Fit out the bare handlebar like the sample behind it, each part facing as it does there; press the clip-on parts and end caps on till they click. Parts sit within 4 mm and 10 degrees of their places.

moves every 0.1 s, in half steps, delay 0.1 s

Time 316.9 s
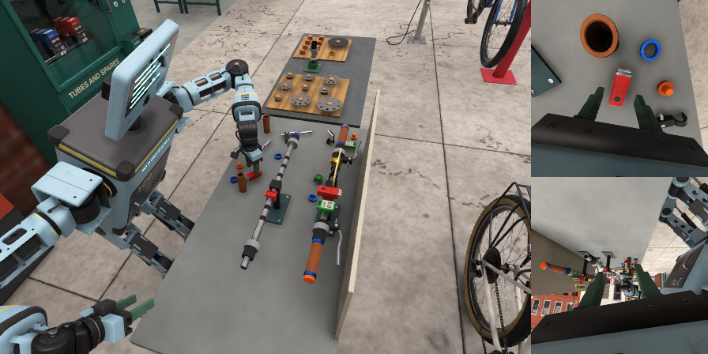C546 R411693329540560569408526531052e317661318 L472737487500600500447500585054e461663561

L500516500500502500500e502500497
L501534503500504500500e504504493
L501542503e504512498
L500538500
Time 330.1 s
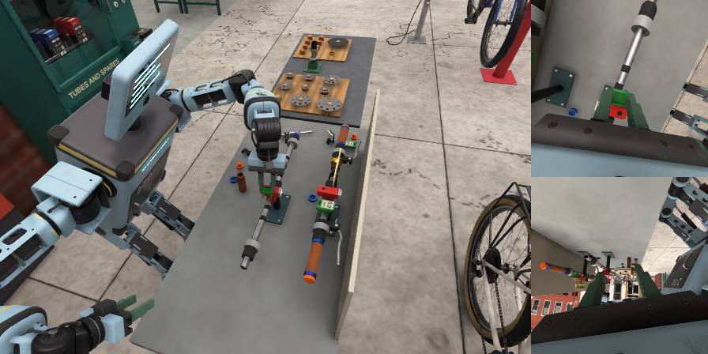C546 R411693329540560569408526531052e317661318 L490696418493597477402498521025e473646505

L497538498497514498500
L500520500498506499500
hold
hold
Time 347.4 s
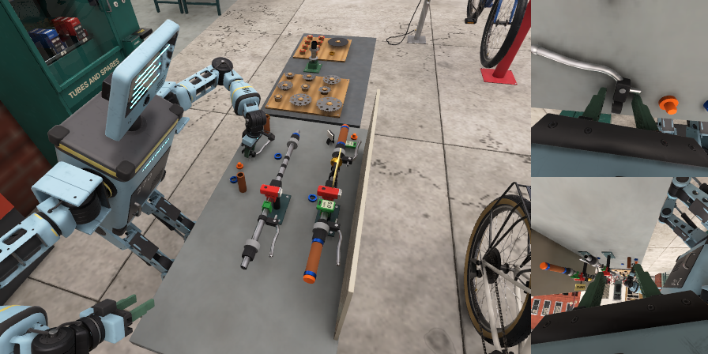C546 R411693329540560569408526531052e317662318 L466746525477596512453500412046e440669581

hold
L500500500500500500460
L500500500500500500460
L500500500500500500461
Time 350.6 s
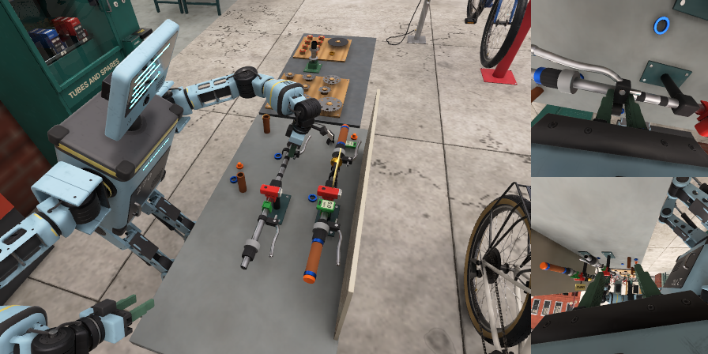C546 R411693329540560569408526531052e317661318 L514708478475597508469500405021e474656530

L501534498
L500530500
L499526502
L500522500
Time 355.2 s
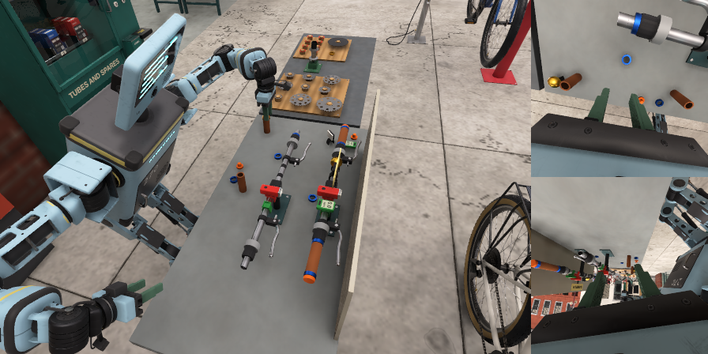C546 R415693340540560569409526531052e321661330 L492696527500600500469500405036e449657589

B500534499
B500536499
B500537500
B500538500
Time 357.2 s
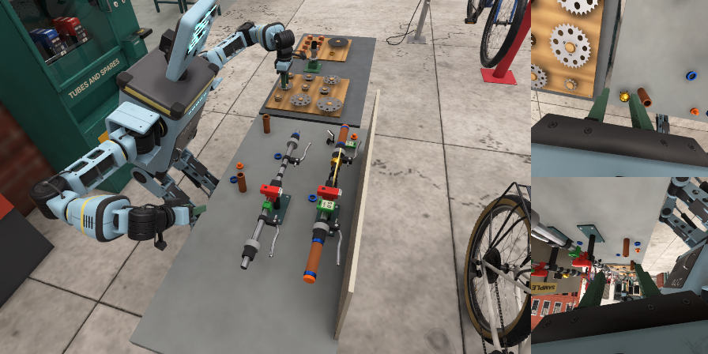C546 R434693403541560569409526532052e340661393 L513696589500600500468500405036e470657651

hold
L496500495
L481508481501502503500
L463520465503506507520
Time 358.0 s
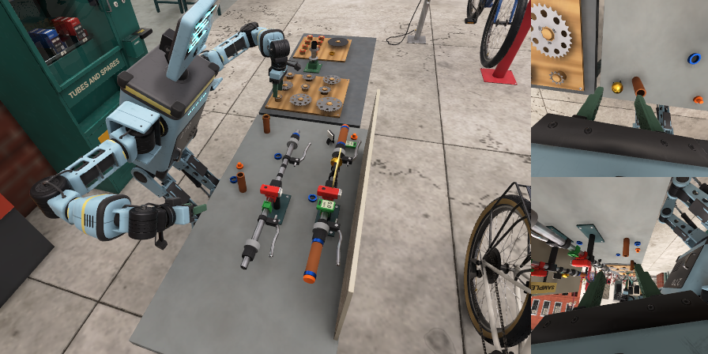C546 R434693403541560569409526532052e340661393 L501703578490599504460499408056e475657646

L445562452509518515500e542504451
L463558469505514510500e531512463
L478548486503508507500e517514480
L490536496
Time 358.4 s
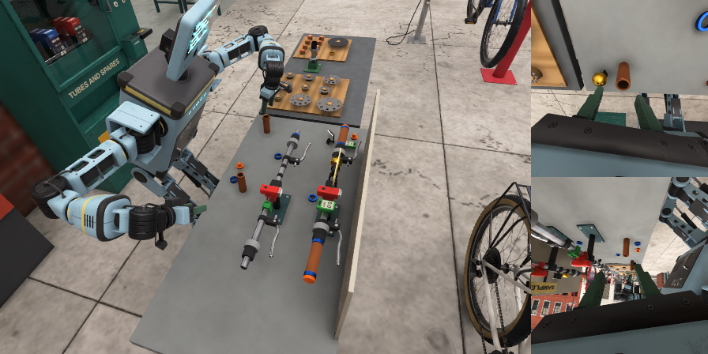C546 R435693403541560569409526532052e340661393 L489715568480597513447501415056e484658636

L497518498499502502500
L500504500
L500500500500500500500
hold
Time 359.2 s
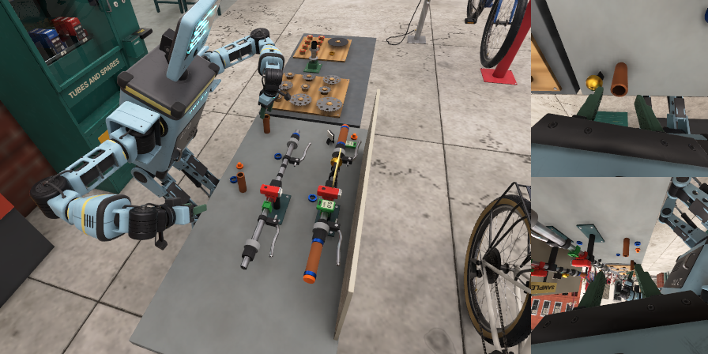C546 R434693403541560569409526532052e340661393 L487723567478597514446500416056e485660635

L495538504
L496530502
L499520502
L500510500
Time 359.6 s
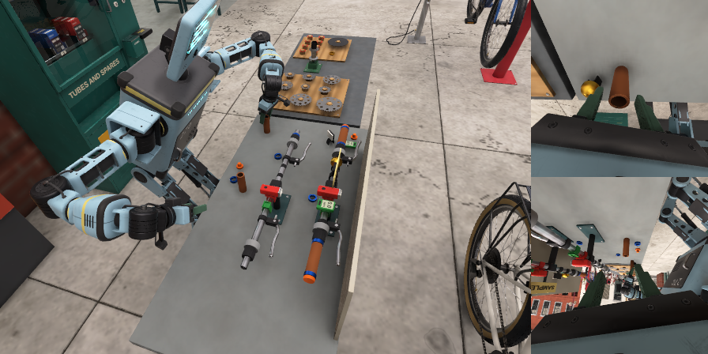C546 R434693403541560569409526532052e340661393 L486730568478597514446500416056e485664636

hold
hold
L500500500500500500460
L500500500500500500460
L500500500500500500460
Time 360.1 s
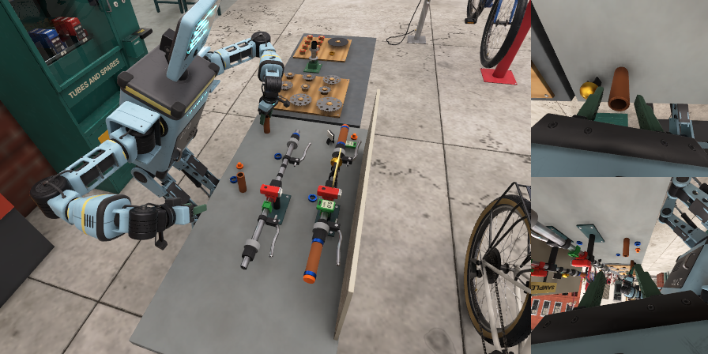C546 R434693403541560569409526532052e340661393 L486731568478597514446500416049e486664636

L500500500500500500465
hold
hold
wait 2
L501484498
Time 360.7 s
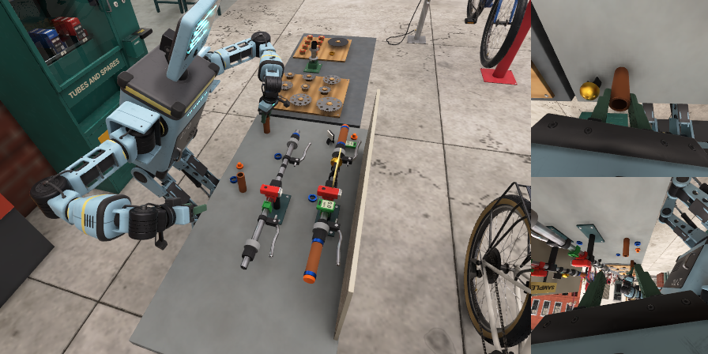C546 R435693403541560569409526532052e340661393 L486731568478597514446500416030e486664636

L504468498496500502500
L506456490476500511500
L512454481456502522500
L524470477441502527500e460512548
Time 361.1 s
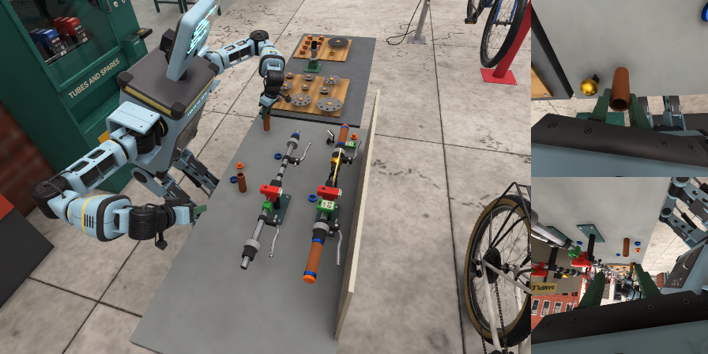C546 R435693403541560569409526532052e340661393 L487724566473596503446487417031e484663638

L539486475435502525500e467518538
L556494474431500523500
L570494471431500520500
L580496470431500520500
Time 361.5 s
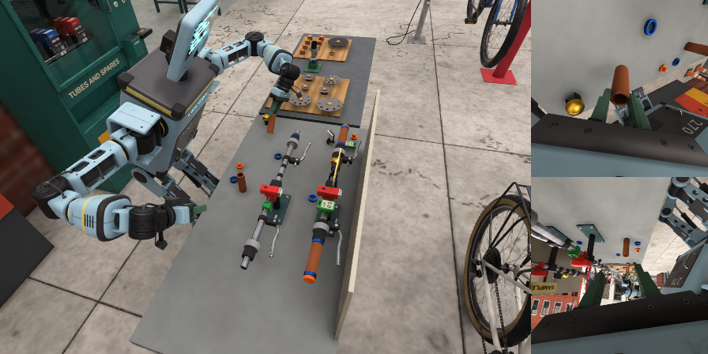C546 R434693403541560569409526532052e340662393 L497720561455580459452441435030e477667646

L581494468431500520500
L578492466431498520500
L572490465432498521500
L561490467439496518500
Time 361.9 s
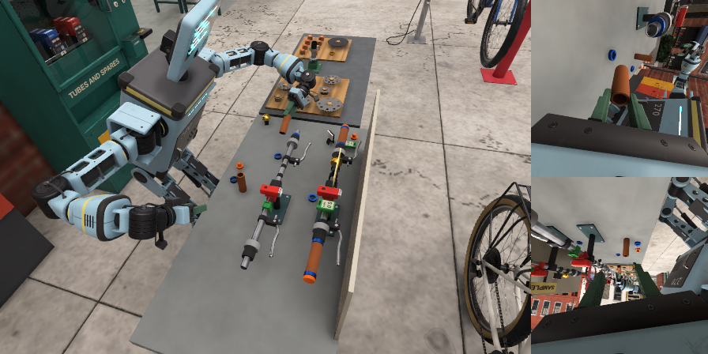C546 R435693403541560569409526532052e340662393 L514719554446542427465410474030e482677640

L549492471449494513500
L536494480463494510500
L525496487475494506500
L513498494486496503500
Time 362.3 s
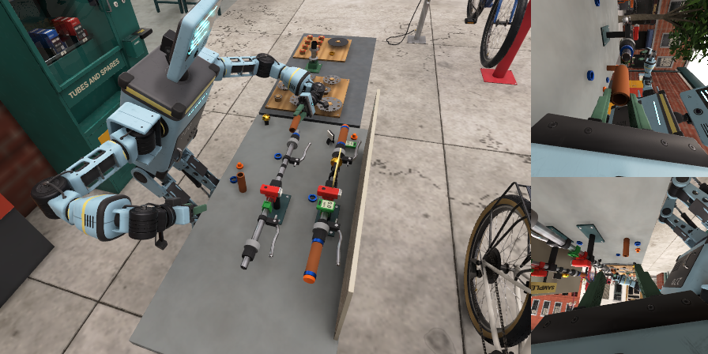C546 R435693403541560569409526532052e340662393 L524718549446510416475403505030e487689629

hold
hold
hold
L509498494e507494485
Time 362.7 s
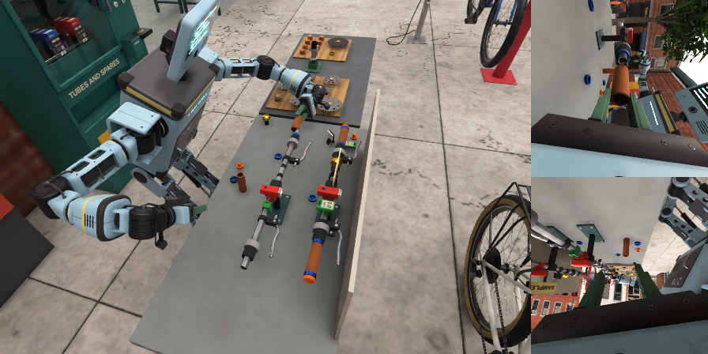C546 R435693403541560569409526532052e340662393 L524717548447506415475403509030e488691627

L516496489500502500500e514494474
L518496486
L516500486
L508494486
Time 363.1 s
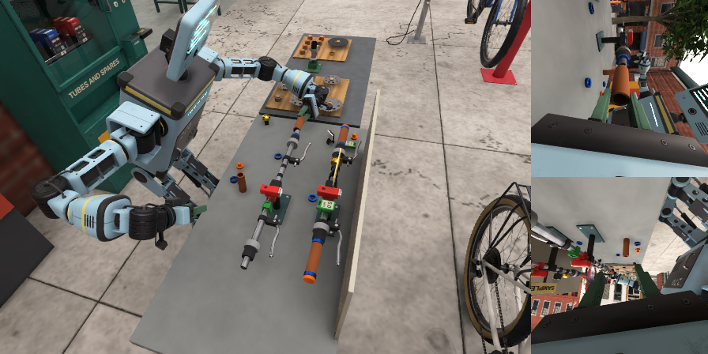C546 R435693403541560569409525532052e340661393 L528717546446506416476403509030e490690623

L501498487
L497500486
L496500488
L495500490
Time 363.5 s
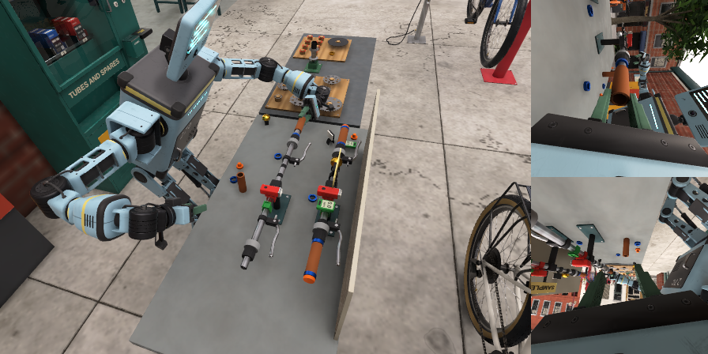C546 R435693403541560569409526532052e340661393 L528717543446506416475403509030e491690621

L496500491
L499500494
L499500497
hold
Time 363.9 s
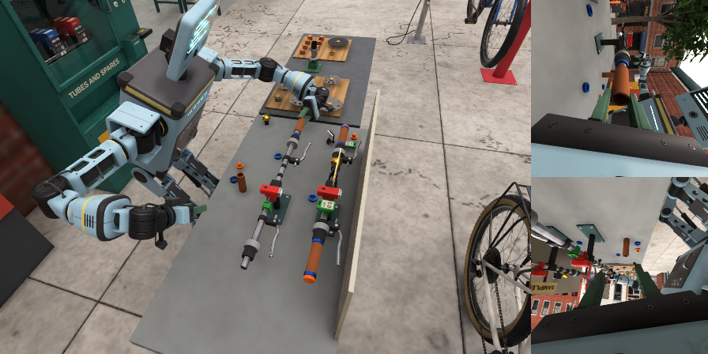C546 R435693403541560569409526532052e340661393 L527717541447506416475403509030e491691621

hold
L492500479
L486500458499500502500
L484500447
L482500449
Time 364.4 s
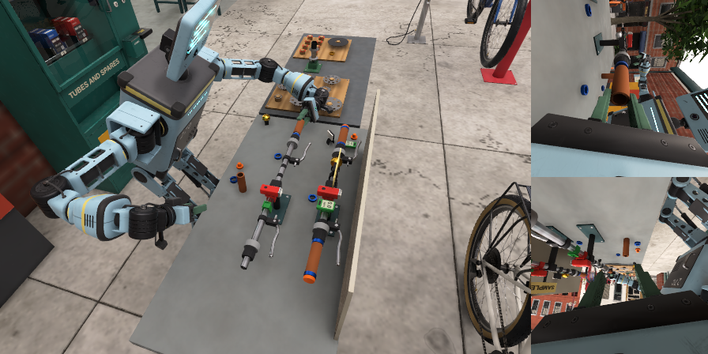C546 R435693403541560569409526532052e340661393 L526717537447506416476403509030e491691620

L482498449
L484500450
L482500449
L481500451
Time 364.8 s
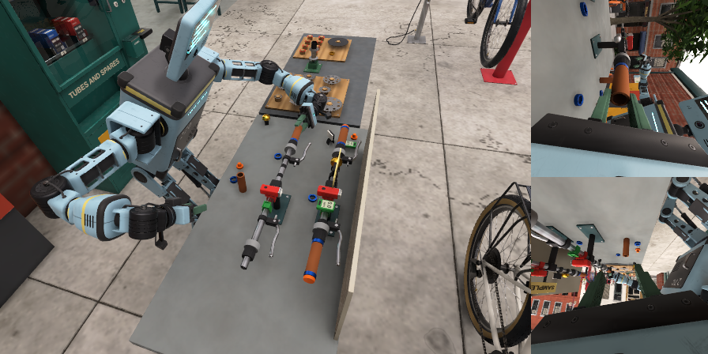C546 R435693403541560569409526532052e340661393 L522717526446506416476403509030e492692616

L485500460e509498482
L489500472e506498487
hold
L498500496
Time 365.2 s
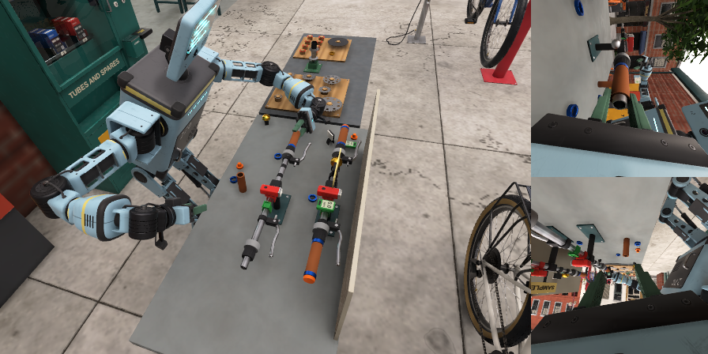C546 R435693403541560569409526532052e340661393 L520716518446506416476403509030e493692613

hold
hold
L498500499
L500500500500500500516
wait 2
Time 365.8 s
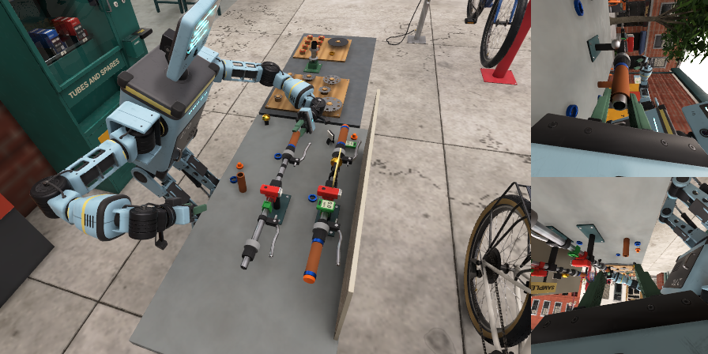C546 R435693403541560569409526532052e340661393 L520716518446506416476403509031e493692613

hold
hold
hold
hold
L490504512
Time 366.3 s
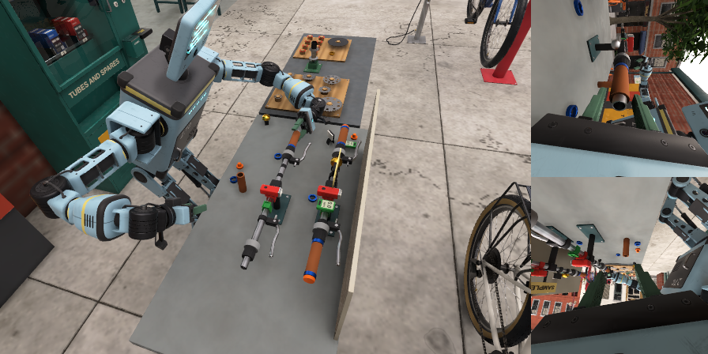C546 R435693403541560569409526532052e340661393 L520716517446506416476403509046e493692613

L475508522502500497500
L453514522506500480500
L433518512511502464500
L417520493515504450500
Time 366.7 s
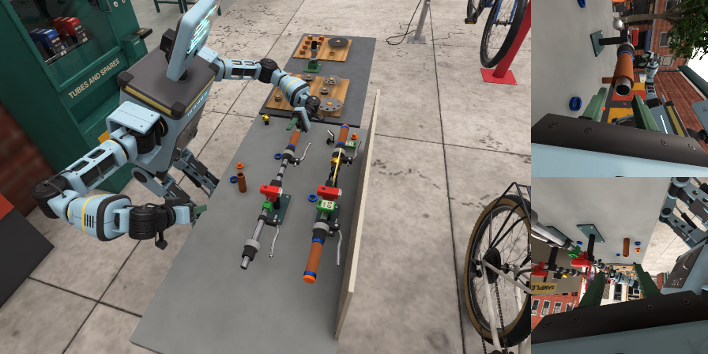C546 R435693403541560569409526532052e340661393 L512719521447513416467406506046e491691620

L409522471517506442513
L406524458518508441500
L409524450520510442500e518440490
L412524445522514446500
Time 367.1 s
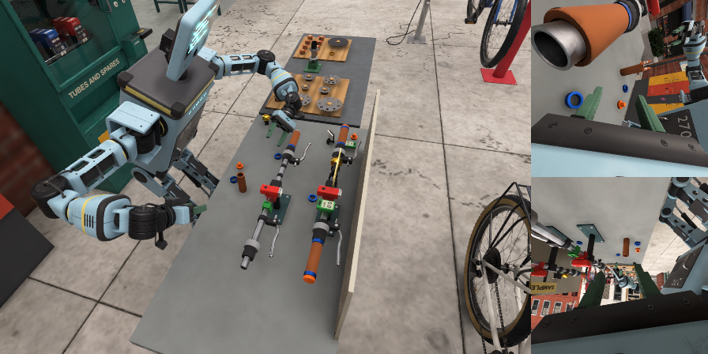C546 R434693403541560569409526532052e340661393 L493724515456544422431428498059e489684628

L416526442523518448500
L417528441524520451500
L420528440524522454500
L421528441525526457500
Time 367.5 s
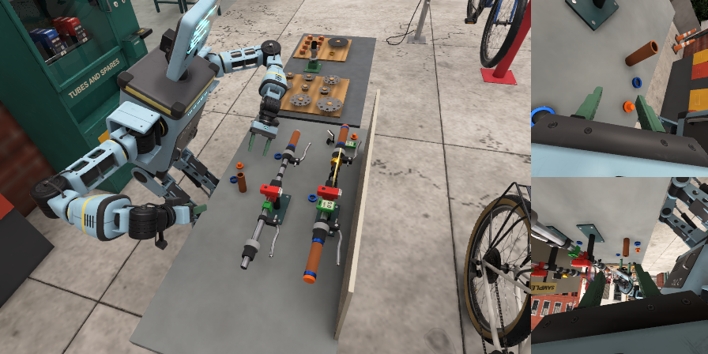C546 R435693403541560569409526532052e340661393 L474729503468571437409459500059e497667613

L421528441527528458500
L424528441530530460500
L427530443532532461500
L443528455527528468500
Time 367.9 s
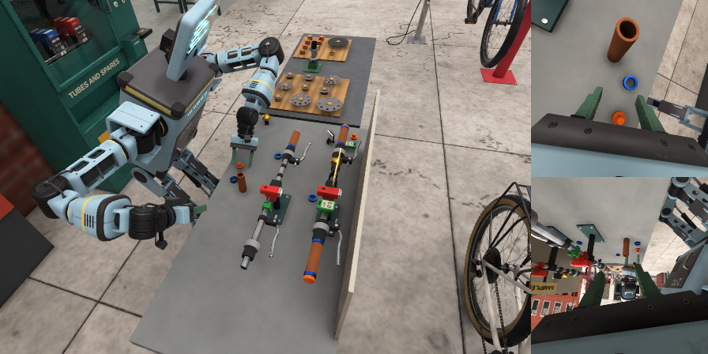C546 R435693403541560569409526532052e340661393 L458736490482590460402487516059e498649577

L461526471522522476500
L481522486514514485500
L493516493507510493500
hold
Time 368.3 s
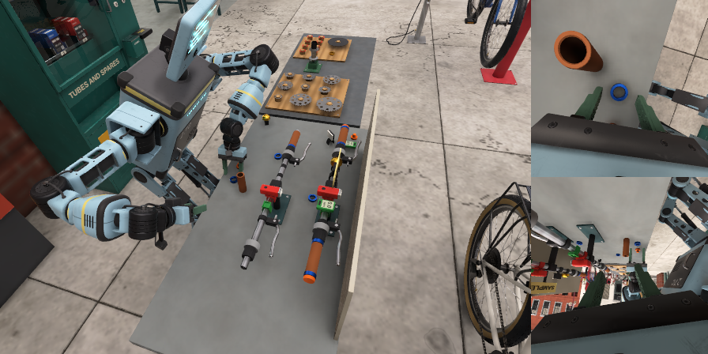C546 R434693403541560569409526532052e340661393 L451741485492596475404500529059e491646554

L500502500
hold
hold
L498516499
L499530497e497512486
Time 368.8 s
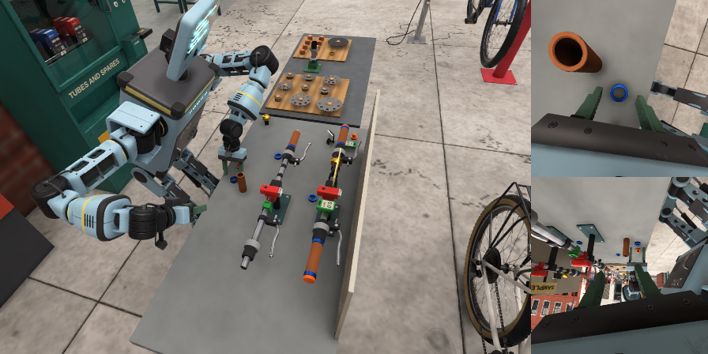C546 R434693403541560569409526532052e340661393 L451742484492597475405500530059e491647553

L499530497e497512486
L499518497e500512493
L500510500e499508494
Le498500496
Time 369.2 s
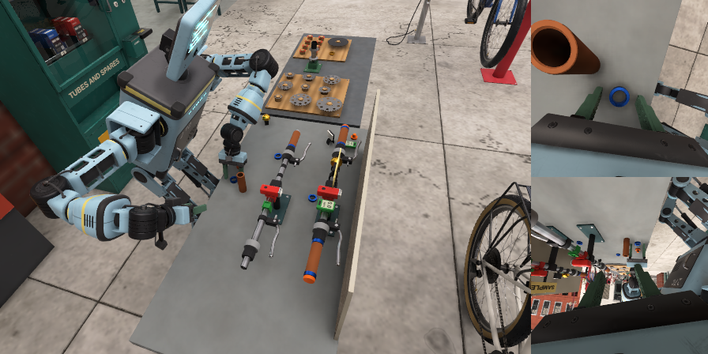C546 R434693403541560569409526532052e340661393 L450747484492597475405500530059e490650550

hold
L500500500500500500460
L500500500500500500460
L500500500500500500460
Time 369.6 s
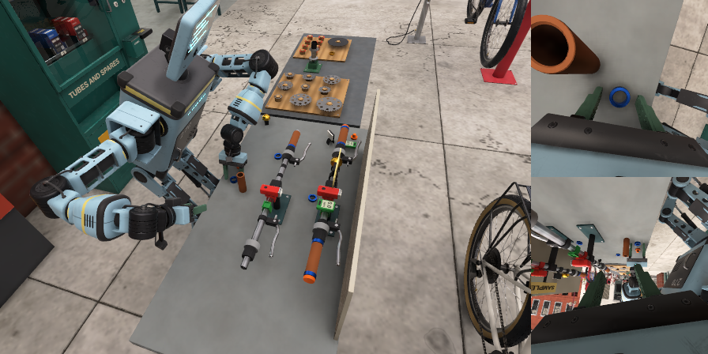C546 R434693403541560569409526532052e340661393 L450748484492597475405500530058e490650550

L500500500500500500460
L500500500500500500490
L500500500500500500490
L500500500500500500490
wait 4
L501484503
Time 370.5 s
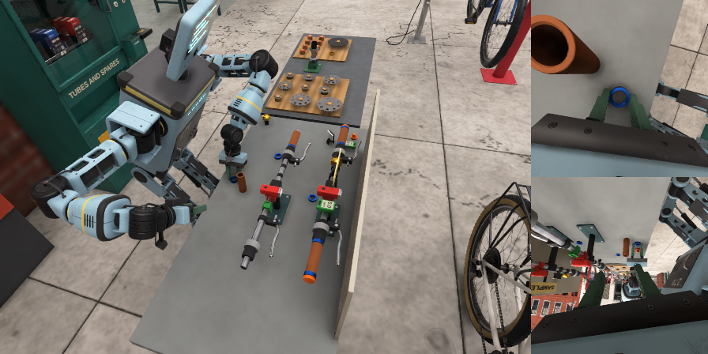C546 R435693403541560569409526532052e340661393 L451748484492597475405500530034e490650550

L501466506499496502500
L511450512493478507500
L523444519486460515500
L538448533480446525500
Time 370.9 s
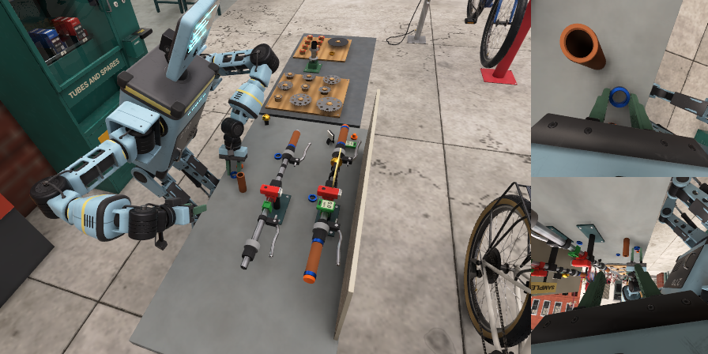C546 R434693403541560569409526532052e340661393 L452739486491595471402497520034e491646555

L552454545476440530500
L560460554478440536500e529520650
L563464561477442540500e513526657
L565466569478444543500e496528665
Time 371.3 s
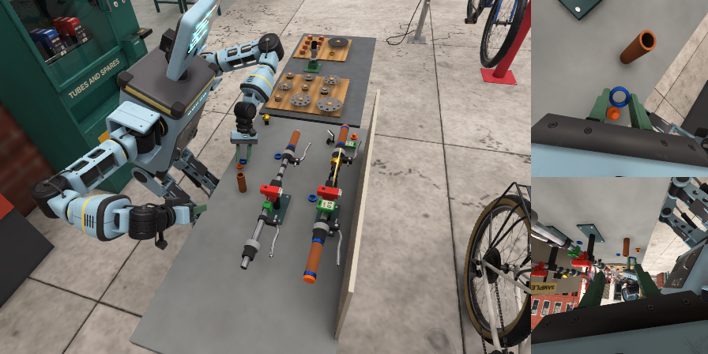C546 R435693403541560569409526532052e340661393 L464730496487586451406474479034e498647582

L565464574479446546500e479532666
L565462576482448548500e462530658
L566464579483450550500e450542648
L567466577482452552500e438556633
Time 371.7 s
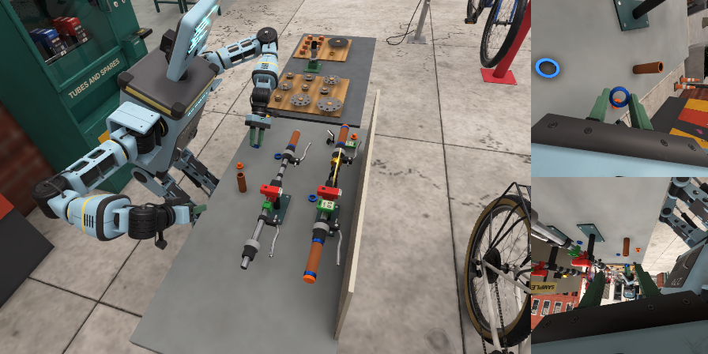C546 R434692403541560569409526532052e340662393 L477722512483572433436440452034e494653616

L569466574482454552500e432560616
L573468567480456554500e435550592
L576472559480456558500
L579476543479460560500
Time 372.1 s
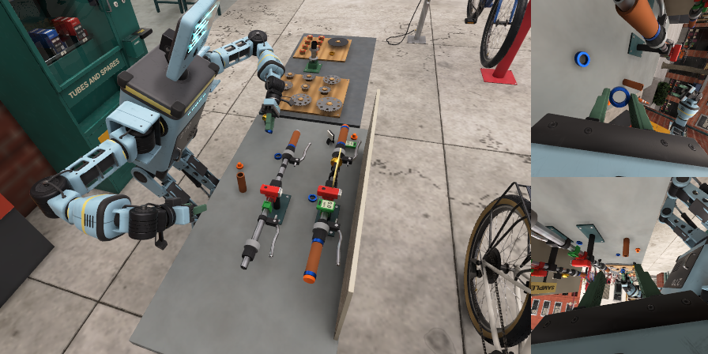C546 R434693403541560569409526532052e340661393 L493715527483554418483416448034e481665642

L582484528479464560500
L582492512480468563500
L580498501479472564500
L565500494480478558500
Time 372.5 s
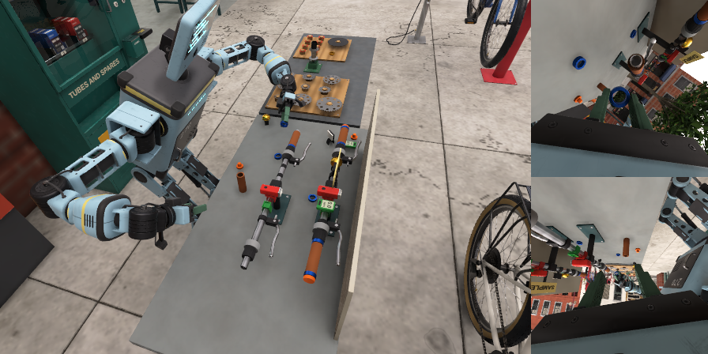C546 R434693403541560569409526532052e340661393 L511712532486534407536414463034e477673646

L549500493484482549500
L530498497488488535500
L514496500491494522500
L504498500495498511500
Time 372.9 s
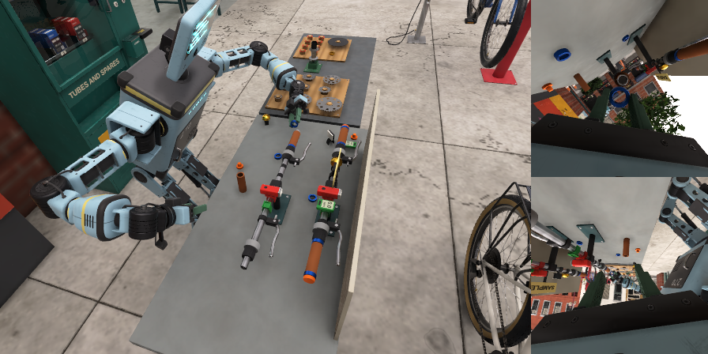C546 R435693403541560569409526532052e340661393 L520712531488519403565428478034e480678642

hold
L500500500
hold
L501500498
L506508490
L513516482
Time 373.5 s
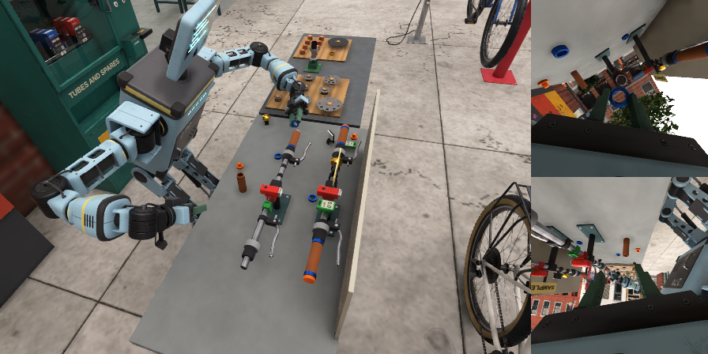C546 R434693403541560569409526532052e340661393 L521712531488518402567429479034e480679642

L517522477
L515520479
L507512481
L500504486
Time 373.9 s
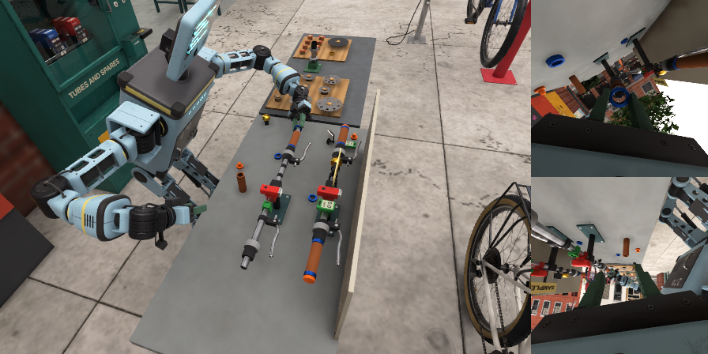C546 R435693403541560569409526532052e340661393 L524716526488518402567429478034e483682637

L496500488
L495500490
L496500491500502500500
L497500489
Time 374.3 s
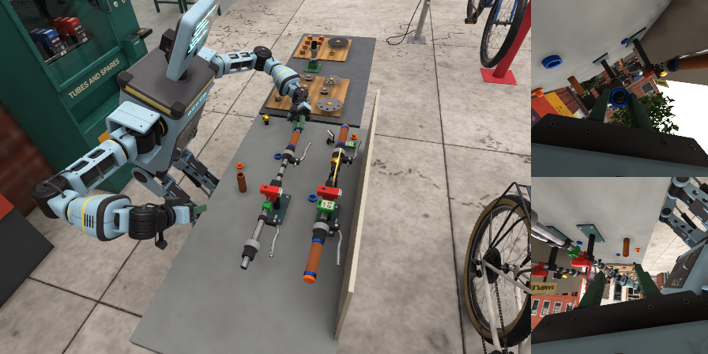C546 R435693403541560569409526532052e340661393 L523716524488518402567429478034e484682635

hold
hold
hold
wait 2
L497500493
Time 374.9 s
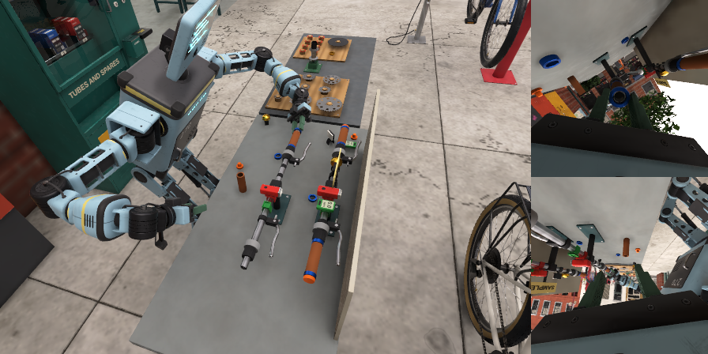C546 R435693403541560569409526532052e340661393 L523716523487518402567429478034e485683634

L495500490
hold
L499498497
hold
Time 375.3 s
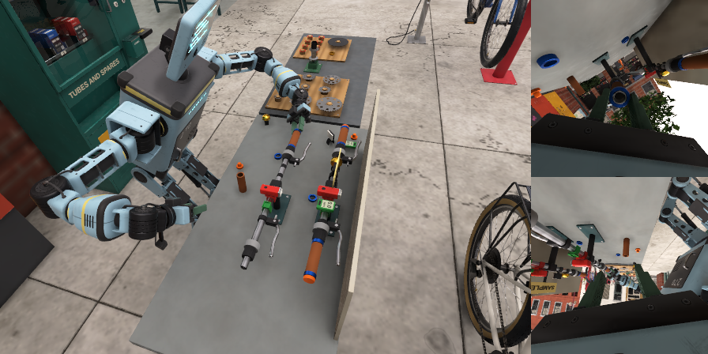C546 R435693403541560569409526532052e340661393 L522716521487518403567429478034e485683634

hold
L500500500500500500515
hold
L500500500
hold
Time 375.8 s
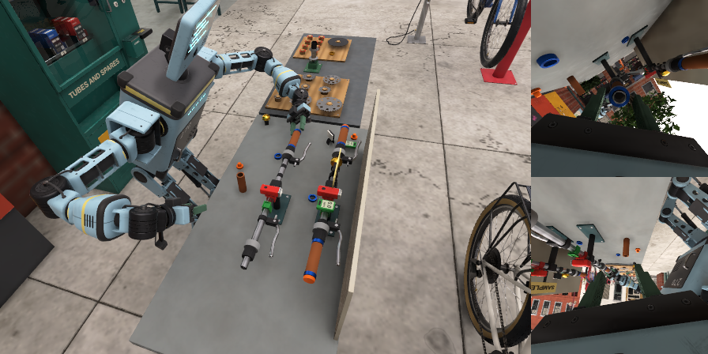C546 R434693403541560569409526532052e340661393 L522716521487518403567429478049e485683634

hold
hold
R504504524493498500500 L492490509
R507510549486494500500 L482478524502500501500
R509516576480488502500 L470466547504498500500
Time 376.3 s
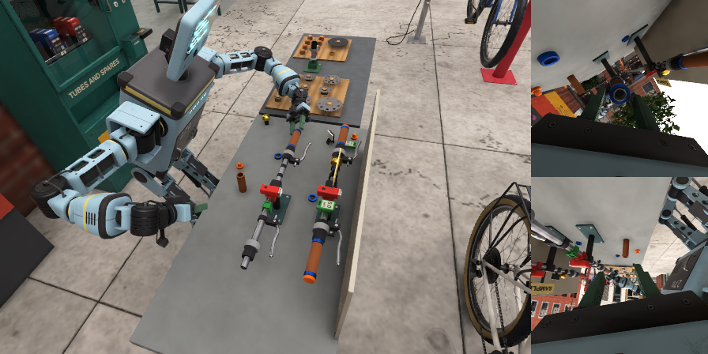C546 R435693406540562567408526530052e340661393 L521715522487518403567429478049e485682635

R510522594477486502500 L461460565509498501500
R510528601476484504500 L461456582518496502500
R511532599477482507487 L462456592525496502500
R514532598480482506500 L468450593525498497500
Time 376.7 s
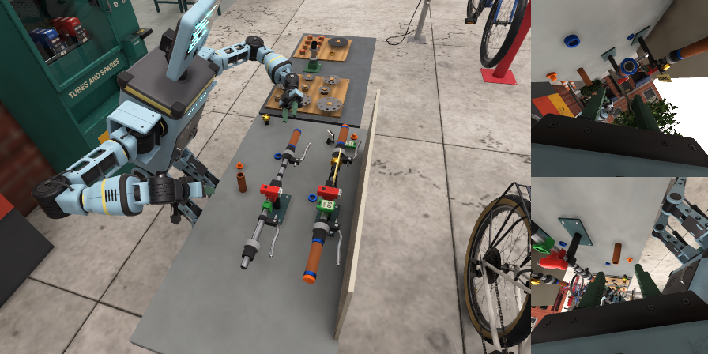C546 R438699426531574560405527515052e343661392 L513706538490528404569432473049e475674647

R517532598482484505500 L476446591525500494500
R519532597482484505500 L481452583520500494500
R522532596481484504500 L486460571515500495500
R523534595481484504500e634546482 L488472554
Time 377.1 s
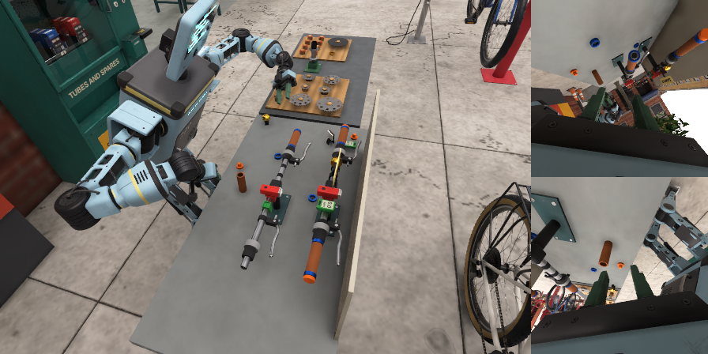C546 R442706447520583552403524499039e359667386 L508695556492543410566435463049e459667659

R523534595480484502500 L491482537504500498500
R523534595478486501500 L494492517503500499500
R523534595478486501500
R525536591477486502500 L501500498
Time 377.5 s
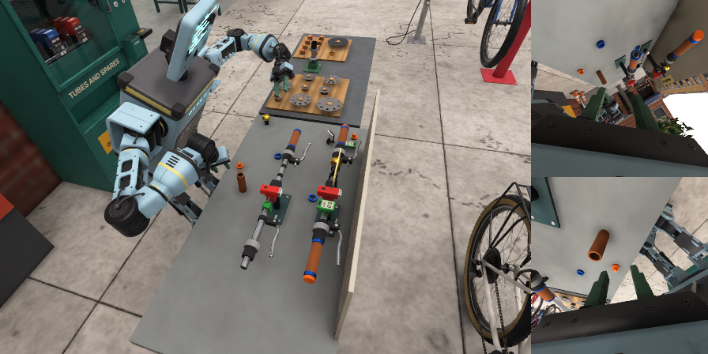C546 R447713468513591540403520484039e390676385 L506692563493546411566435461049e453668663

R525540591476486501500
R525542591474486500500
R522546589473484502500
R520552585473484505500e619510612
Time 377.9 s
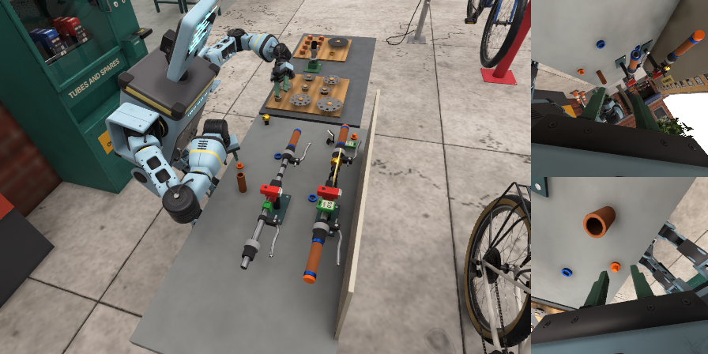C546 R453722488508597523406515470039e425683399 L507692563493546411566435461049e453668663

R518554580473484505500
R514552561476484504500
R506548539482486505500
R502534520490490505500
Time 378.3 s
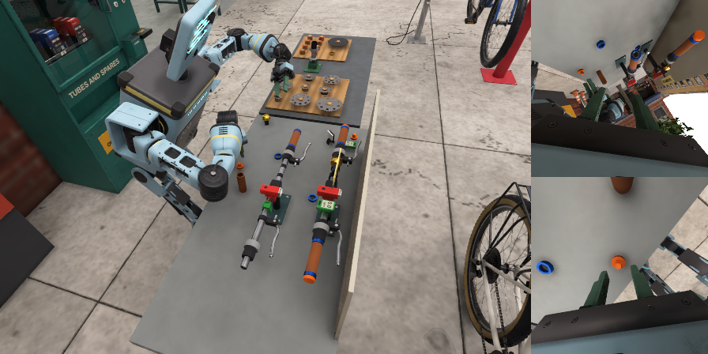C546 R456734503502600504410504457039e447685422 L507692563493546411566435461049e453668663

R500522507493494503500
hold
hold
R500500500
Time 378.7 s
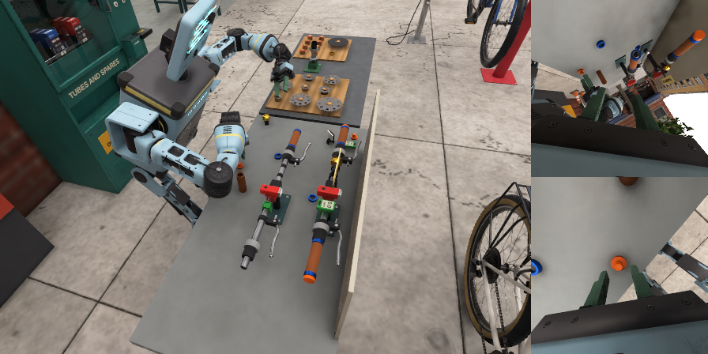C546 R456738505500600500411500454039e450687428 L507692563493546411566435461049e453668663

hold
R500504500
R501520498
R504536498
R504536498
